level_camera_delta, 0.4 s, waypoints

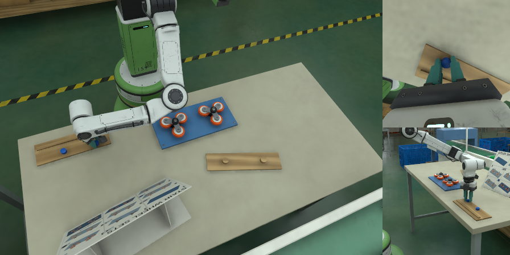R -325 1019 533, 0 100 0, -49 0 -87, 23. Base. Camera 1041, 7 85 52, 100 -8 0

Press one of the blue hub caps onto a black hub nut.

R500489500500500500477 B500500500
